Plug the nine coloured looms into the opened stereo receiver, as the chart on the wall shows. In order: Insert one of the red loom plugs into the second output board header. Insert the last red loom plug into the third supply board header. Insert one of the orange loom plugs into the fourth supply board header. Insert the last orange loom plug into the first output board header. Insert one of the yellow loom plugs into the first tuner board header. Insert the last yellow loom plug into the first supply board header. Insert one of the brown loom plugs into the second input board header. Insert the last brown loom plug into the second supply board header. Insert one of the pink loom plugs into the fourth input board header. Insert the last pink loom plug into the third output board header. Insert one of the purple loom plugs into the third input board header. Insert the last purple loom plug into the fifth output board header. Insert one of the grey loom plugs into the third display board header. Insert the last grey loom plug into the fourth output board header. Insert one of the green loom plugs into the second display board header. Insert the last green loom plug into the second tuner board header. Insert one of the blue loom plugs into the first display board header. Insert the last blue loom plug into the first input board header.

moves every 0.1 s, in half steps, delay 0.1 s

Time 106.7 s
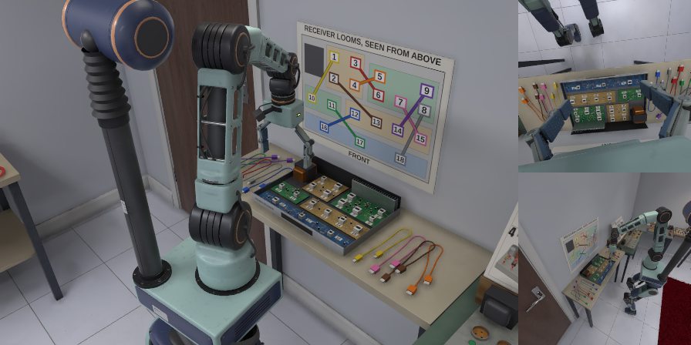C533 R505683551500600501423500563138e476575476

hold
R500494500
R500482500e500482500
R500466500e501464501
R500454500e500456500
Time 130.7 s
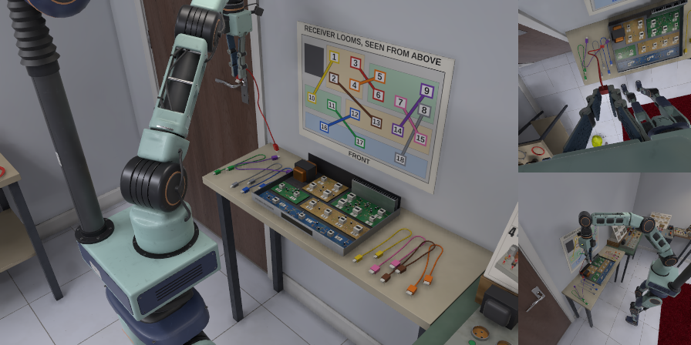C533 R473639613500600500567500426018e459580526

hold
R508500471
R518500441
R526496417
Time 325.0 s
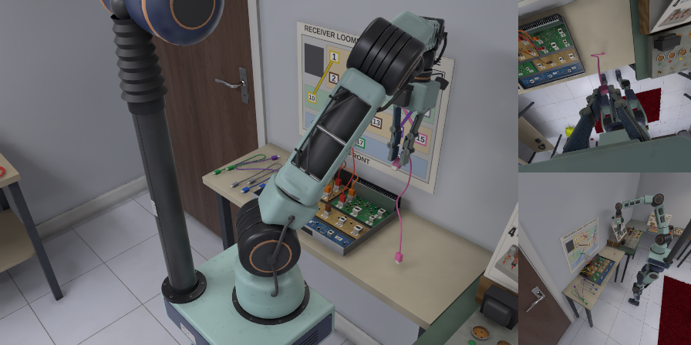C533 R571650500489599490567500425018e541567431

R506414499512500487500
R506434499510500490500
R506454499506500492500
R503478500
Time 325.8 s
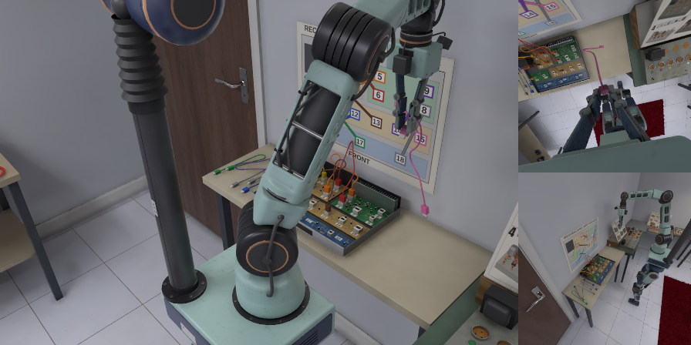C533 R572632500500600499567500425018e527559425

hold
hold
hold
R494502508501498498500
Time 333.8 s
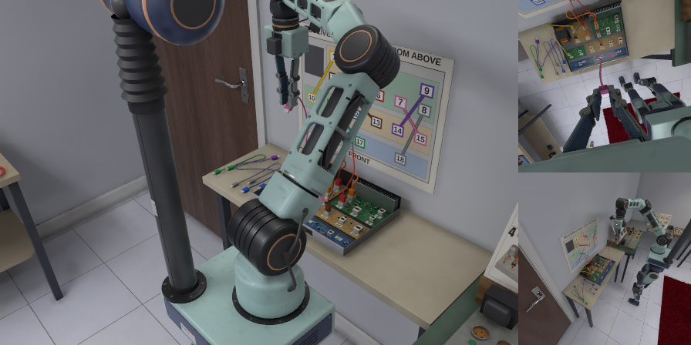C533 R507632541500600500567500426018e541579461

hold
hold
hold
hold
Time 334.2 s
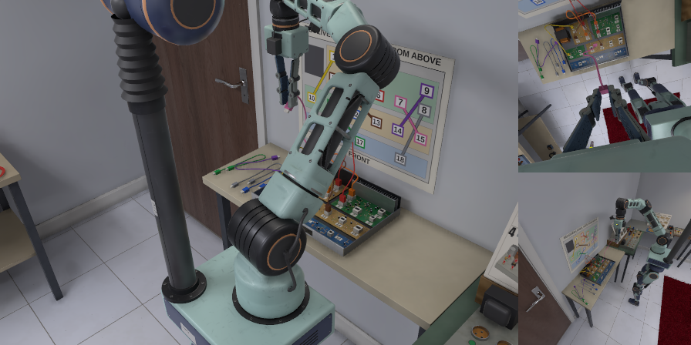C533 R507632541500600500567500426018e541579461

hold
hold
hold
hold
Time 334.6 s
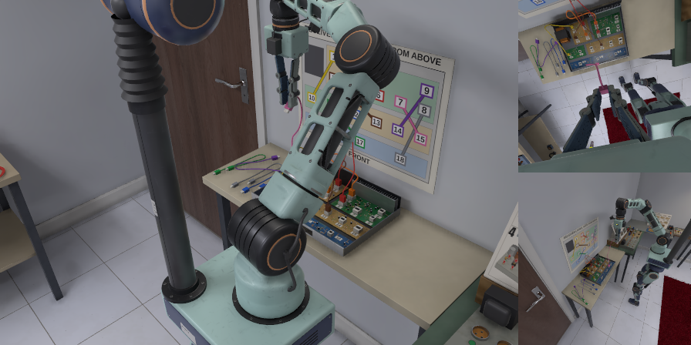C533 R507632541500600500567500426018e541579461

hold
hold
hold
hold
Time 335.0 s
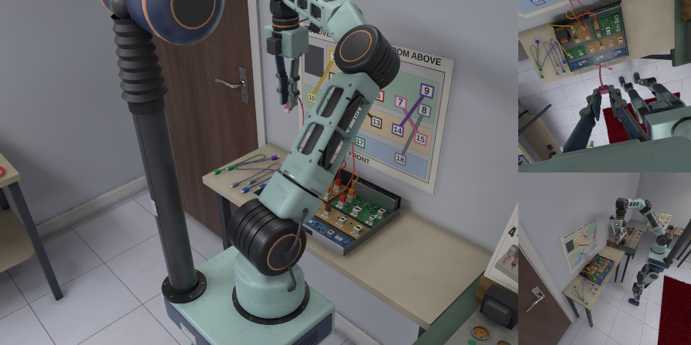C533 R507632541500600500567500426018e541579461

hold
hold
hold
hold
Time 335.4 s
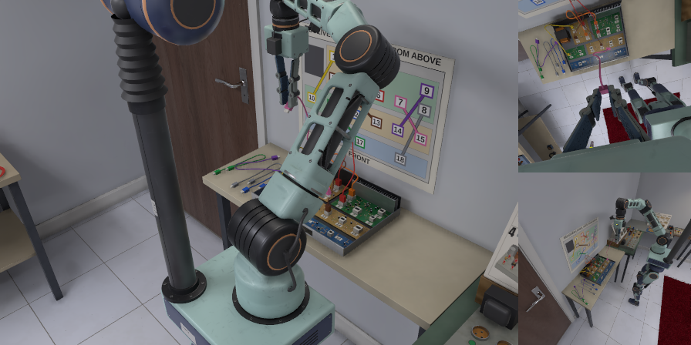C533 R507632541500600500567500426018e541579461

hold
hold
hold
hold
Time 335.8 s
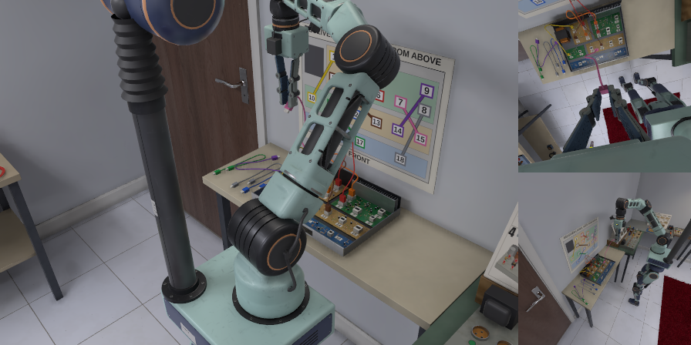C533 R507632541500600500567500426018e541579461

hold
hold
hold
hold
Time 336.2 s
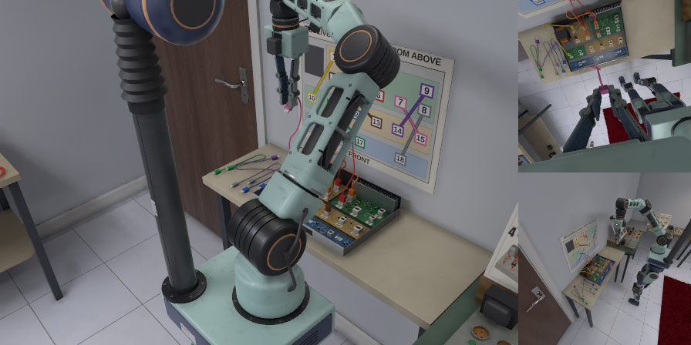C533 R507632541500600500567500426018e541579461

hold
hold
hold
hold
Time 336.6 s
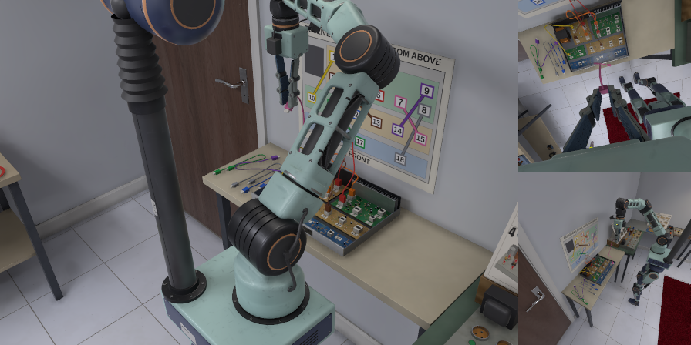C533 R507632541500600500567500426018e541579461

hold
hold
hold
hold
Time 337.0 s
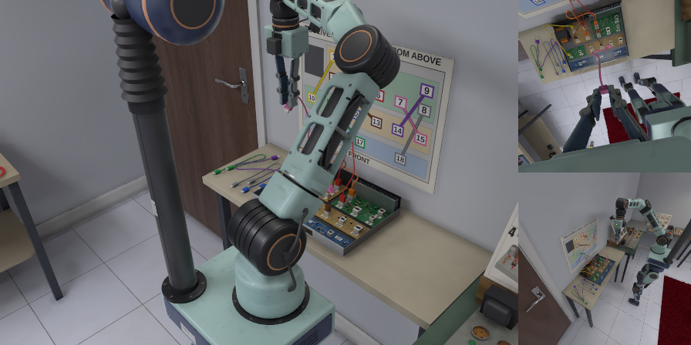C533 R507632541500600500567500426018e541579461

hold
hold
hold
hold
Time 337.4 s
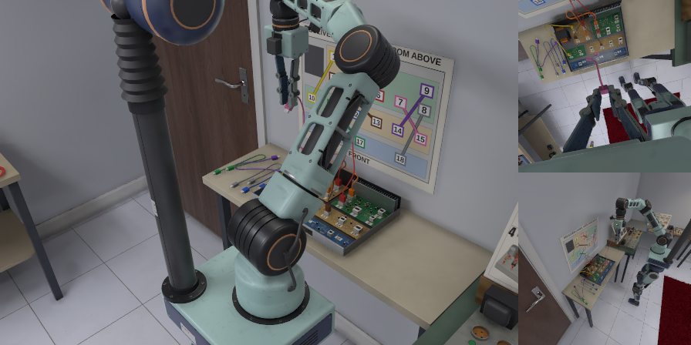C533 R507632541500600500567500426018e541579461

hold
hold
hold
hold
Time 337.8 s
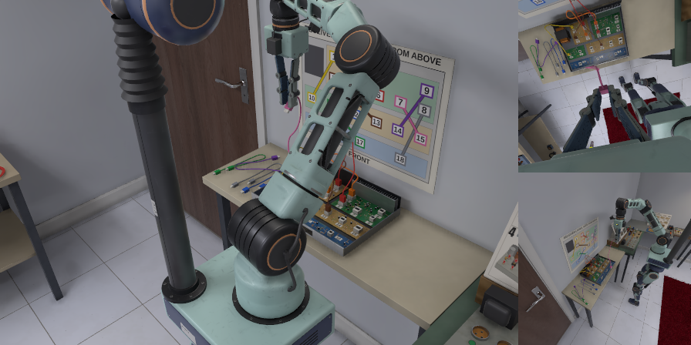C533 R507632541500600500567500426018e541579461

hold
hold
hold
hold
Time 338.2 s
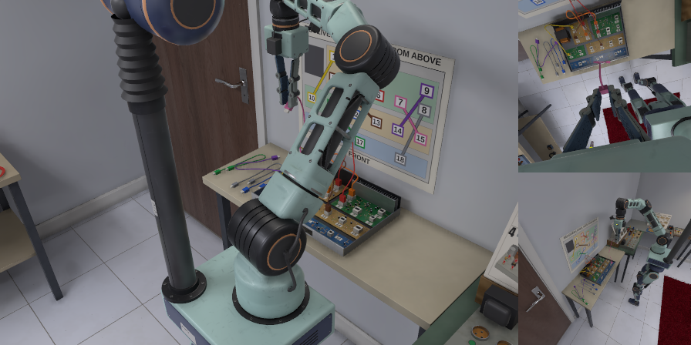C533 R507632541500600500567500426018e541579461

hold
hold
hold
hold
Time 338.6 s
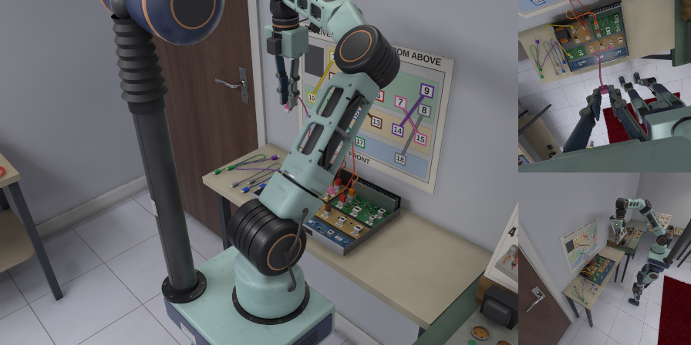C533 R507632541500600500567500426018e541579461

hold
hold
hold
hold
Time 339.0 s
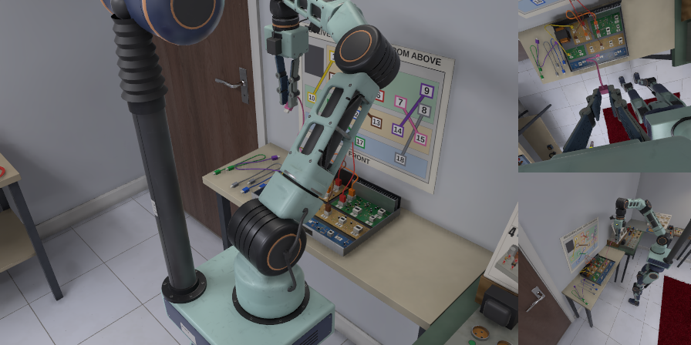C533 R507632541500600500567500426018e541579461

hold
hold
hold
hold
